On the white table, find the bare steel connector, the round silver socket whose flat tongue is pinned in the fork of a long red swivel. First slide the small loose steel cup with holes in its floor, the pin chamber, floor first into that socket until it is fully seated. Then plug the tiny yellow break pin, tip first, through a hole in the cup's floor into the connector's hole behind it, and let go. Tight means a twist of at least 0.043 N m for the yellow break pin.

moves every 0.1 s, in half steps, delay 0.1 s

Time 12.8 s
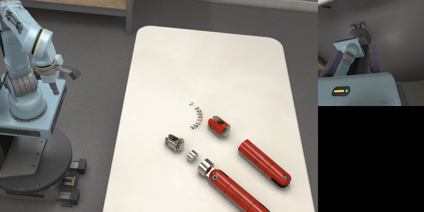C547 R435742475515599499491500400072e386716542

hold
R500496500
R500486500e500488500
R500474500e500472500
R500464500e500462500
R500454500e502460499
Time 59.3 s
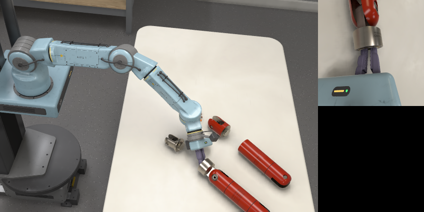C547 R563824466525559423437450441007e485759541

hold
hold
hold
R502500499497498499500
R503500497
R505500496497498497500
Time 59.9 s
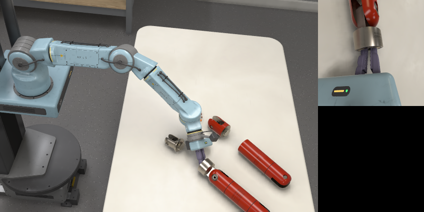C547 R563824465526558423437450441007e485759541

R504500494496496495500
R505500496496496495500
R505500496496496495500
R505500496496496495500
R505500496499496494500
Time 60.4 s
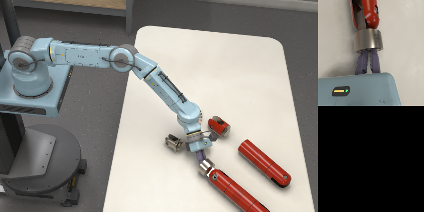C547 R564824465530554422437450441007e485760543

R505500498513498481500
R505502498530500465500
R505502498538502457500
R505502498537502455500
R505502498537502455500
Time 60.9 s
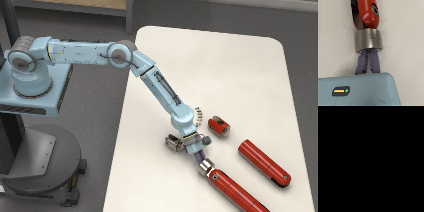C547 R564824465545560434427482434007e484754541

R505500498540502456500
R505500498540502456500
R505500498538502457500e488488464
R506500499539502454500
R506498499539502454500
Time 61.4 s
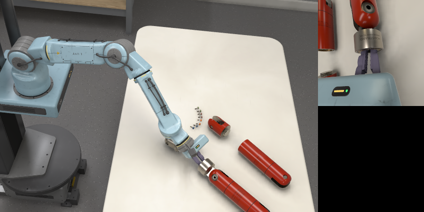C547 R564825465569557455430536439007e481748535

R506498499538502457500
R505498498540502456500
R505496498540502456500
R505496498538502457500
R505496498529502466500
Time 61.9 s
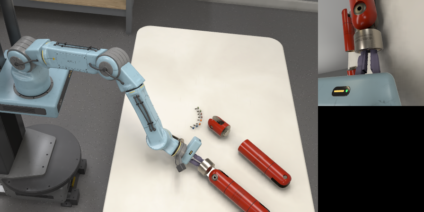C547 R565825466588538471453579462007e476748521

R504496498522502475500
R504496498515502485500
R503496497509500490500
hold
R503496497
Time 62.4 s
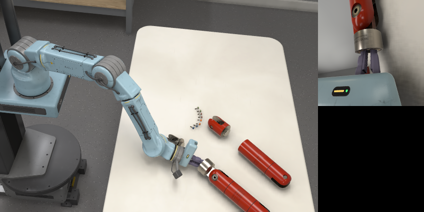C547 R565825466593527475467591475007e473751513

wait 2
R501498497
R502500499500502500503
R500500500
R499502498
hold
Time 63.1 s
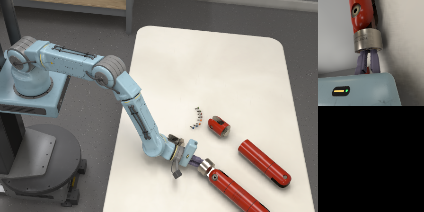C547 R565825466593527474467591475009e474751513

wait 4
R500500500
R497500503
R494500507
R494500507
R495500504
R495498504500498500497
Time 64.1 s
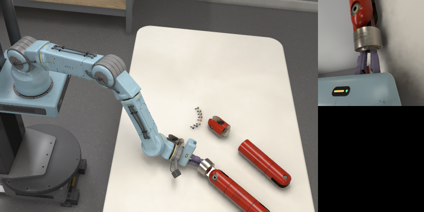C547 R564825467593527474467591475009e473750514

R496498506499496503500
R496498506493498510500
R495500504475498528500
R495500504456498550506
R495500504441498565500
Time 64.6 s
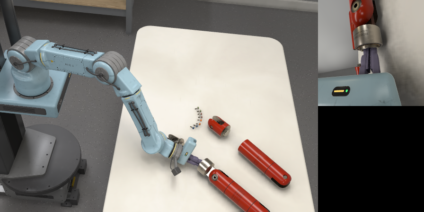C547 R563825467590534474459585467002e475747517

R496500502432498574500
R496498500432498574500
R497496499434498573500
R498496496436498572500
R500498496437498570500
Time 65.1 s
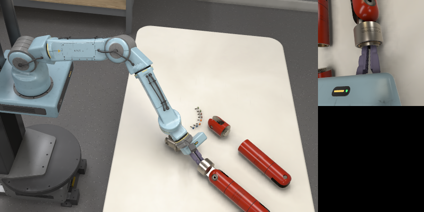C547 R562825468558561446426512434006e483748542

R502496495447498558500e517554528
R503498497463500540500
R503500497477500523500
hold
R502500499
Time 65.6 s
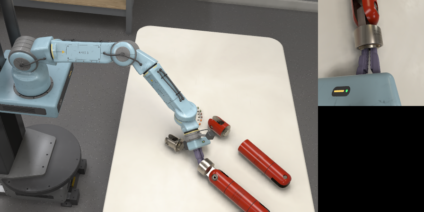C547 R562824466532554422436451440006e486759548

R502500499500500500500
hold
hold
hold
R497500499500500500504
R497500497
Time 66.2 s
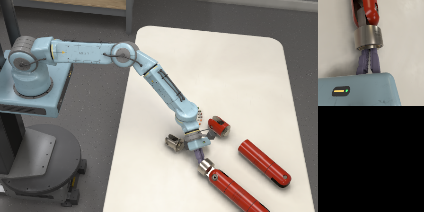C547 R563824466532553421437450441006e486760548

R499500498499498498500
R502500495497496497500
R506500493497498497500
R506500493497498497500
R505500496
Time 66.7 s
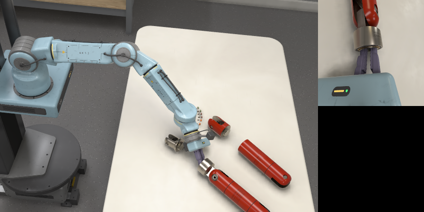C547 R563824465534551421437450441009e487761549

R503502497500500500495
R501502497500500500495
hold
hold
hold
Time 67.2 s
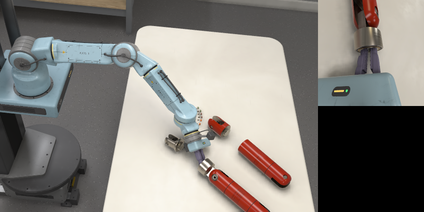C547 R563824465535550421437450441008e487761549

hold
hold
hold
R501502497519502479500
R502504499538502457500
R502506499552502444500
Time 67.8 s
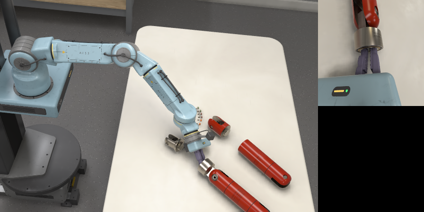C547 R563824465538552424434458438007e486760549

R503506501560502434500
R503506501566504427500
R503504501568504426500
R503504503567504429500
R505502502565504430500
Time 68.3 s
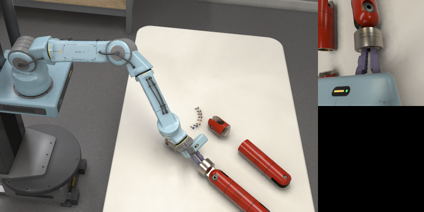C547 R564825466571553453431539439007e483750539

R504500500557502440500
R504500498543502455500
R502500499531502467500
R502500499521502478510
R500500500510500489500
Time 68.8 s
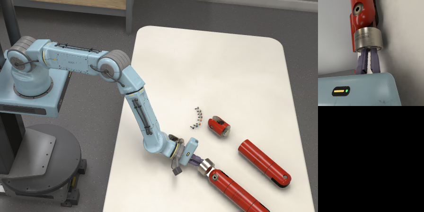C547 R565825466591528471463588471007e477751520

R498502501
R497500503503498501500
R496500506503496501500
R496498506501494502497
R496498506
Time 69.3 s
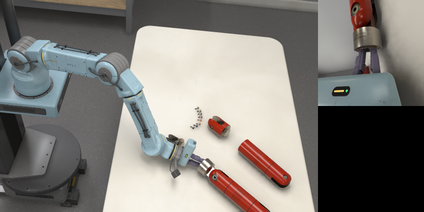C547 R564825466593526474468591476012e476751518

R495500502499498503497
R496498502493498510500
R497498503474498529506
R495500504454498549500
R495502504441498565500
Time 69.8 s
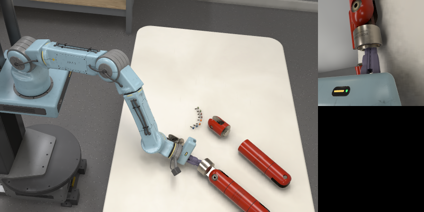C547 R563825467590534474458584466001e477748522

R496502500434498573500
R497496499435498570500
R497496497440500566500
R496498495442500563500
R500496496444498562500
